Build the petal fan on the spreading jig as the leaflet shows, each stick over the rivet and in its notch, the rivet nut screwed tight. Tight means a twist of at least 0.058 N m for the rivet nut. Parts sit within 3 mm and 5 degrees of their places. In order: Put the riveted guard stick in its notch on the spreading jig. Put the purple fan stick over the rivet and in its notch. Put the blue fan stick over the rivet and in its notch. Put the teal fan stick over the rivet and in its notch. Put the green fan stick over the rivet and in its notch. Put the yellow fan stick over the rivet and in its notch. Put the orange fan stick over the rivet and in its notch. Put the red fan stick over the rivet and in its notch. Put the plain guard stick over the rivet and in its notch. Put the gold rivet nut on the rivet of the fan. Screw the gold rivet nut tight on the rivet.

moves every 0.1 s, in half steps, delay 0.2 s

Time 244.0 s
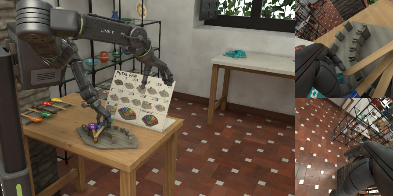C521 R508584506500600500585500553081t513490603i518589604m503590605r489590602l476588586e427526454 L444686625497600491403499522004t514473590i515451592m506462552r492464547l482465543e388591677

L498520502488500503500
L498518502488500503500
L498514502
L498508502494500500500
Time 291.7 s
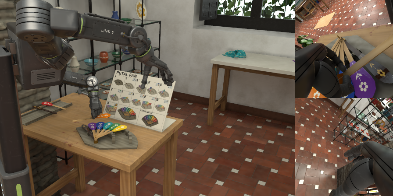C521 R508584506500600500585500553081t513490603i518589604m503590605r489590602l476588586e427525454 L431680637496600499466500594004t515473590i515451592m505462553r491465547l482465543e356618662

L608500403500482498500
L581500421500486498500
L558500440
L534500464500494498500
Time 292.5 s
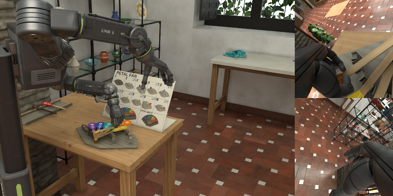C521 R508584506500600500585500553081t513490603i518589604m503590605r489590602l476588586e427525454 L460680612496600499450499587004t515473590i515451592m505462553r491465547l482465543e381627648

hold
hold
hold
L494498502
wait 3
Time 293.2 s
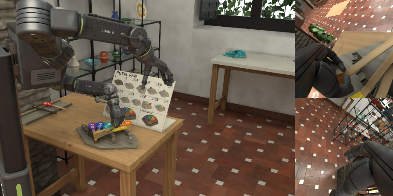C521 R508584506500600500585500553081t513490603i518589604m503590605r489590602l476588586e427526454 L460680612496600499450499587004t515473590i515451592m505462553r491465547l482465543e381627647

L498500500
hold
L498502500
L500508500498502504500
L502516502494502506500
L502520502494502506500
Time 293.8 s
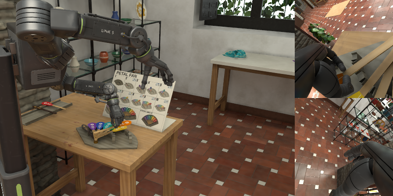C521 R508584506500600500585500553081t513490603i518589604m503590605r489590602l476588586e427526454 L460680612496600499450499587004t515473590i515451592m505462553r491465547l482465543e380627647

L500522502496502504500
L498524500
L498524500
L498518500
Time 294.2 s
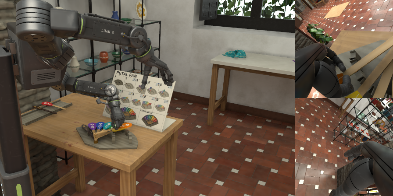C521 R508584506500600500585500553081t513490603i518589604m503590605r489590602l476588586e427525454 L461683612493600496451500587004t515473590i515451592m505462553r491465547l482465543e383627646

L498510500500500500500
hold
hold
hold
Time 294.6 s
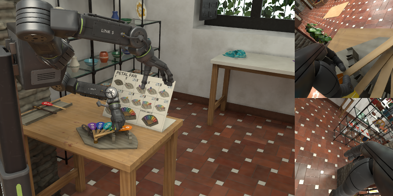C521 R508584506500600500585500553081t513490603i518589604m503590605r489590602l476588586e427525454 L461686612493600496452500588004t515473590i515451592m505462553r491465547l482465543e383628645

L496500500502500498500
L494500500504500496500
L496502500
L498500502504500496500
L498500502
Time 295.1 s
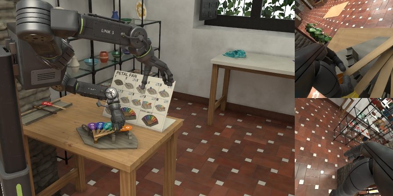C521 R508584506500600500585500553081t513490603i518589604m503590605r489590602l476588586e427525454 L461687612493600497452500588004t515473590i515451592m505462553r491465547l482465543e383628645

L496500500t499495498i501506497r500499500
L496504500500500500500
L498508500498500504500
L498510500496500506500
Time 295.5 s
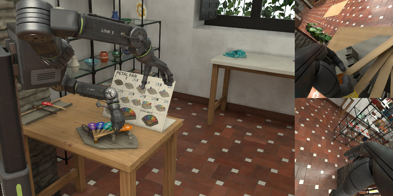C521 R508584506500600500585500553081t513490603i518589604m503590605r489590602l476588586e427525454 L461687612495600498452499588004t515473591i515451592m505462553r491464547l482465543e382628645

L500510500494500508500
hold
hold
hold
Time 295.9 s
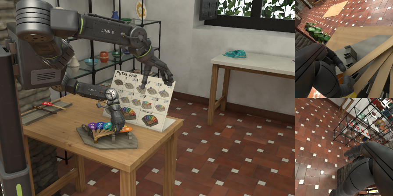C521 R508584506500600500585500553081t513490603i518589604m503590605r489590602l476588586e427525454 L460688612492600497452499587004t515474591i515452592m505462553r491464547l482465543e384628645

L496500502
hold
hold
Lt500497499i501503499
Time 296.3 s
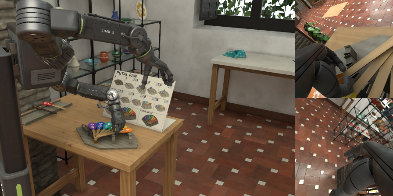C521 R508584506500600500585500553081t513490603i518589604m503590605r489590602l476588586e427525454 L461689612490599496452499587004t515474591i515452592m505462553r491464547l482465543e385628644

L498500500t499500500i500501500
Lt500501500i500499500
Lt500502500i499498500
Lt500503500i499497500
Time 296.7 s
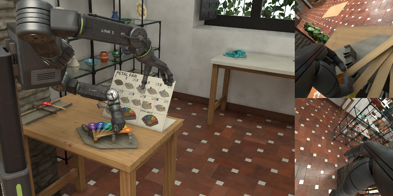C521 R508584506500600500585500553081t513490603i518589604m503590605r489590602l476588586e427525454 L461689612490599496452499587004t515474591i516451592m505462553r491464547l482465543e385628644

Lt500504500i499494500m500501504r500502502l500500502
Lt500502500m500500505r500501502l500501503
Lm500500505r500501506l501502505
Lt500499500m500500505r500501505l500501503
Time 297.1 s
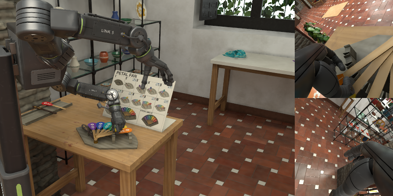C521 R508584506500600500585500553081t513490603i518589604m503590605r489590602l476588586e427525454 L461689612490599496452499588009t514477591i515448592m506463554r491464548l482465543e385628644

Lm500501504r500500503l500500503
Lm500501503r500500502l500500501
Lm500500502r500500502l500500501
Ll500500501
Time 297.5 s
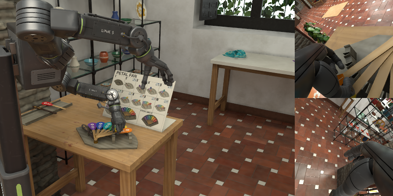C521 R508584506500600500585500553081t513490603i518589604m503590605r489590602l476588586e427525454 L461689612490599496452499588010t514477591i514445592m506463560r492466553l482467548e385628644

hold
L498494502l501500501
L498488502
L498476500
L496466500
L495462510500494500500
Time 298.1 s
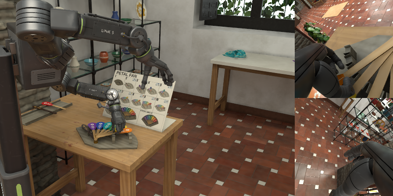C521 R508584506500600500585500553081t513490603i518589604m503590605r489590602l476588586e427525454 L461688612490599496452499588010t514477591i514445592m506463562r492466555l482467550e385628644

L492464529502486500500
L487472555502474500500
L481480581504462500500
L471486612504448500500
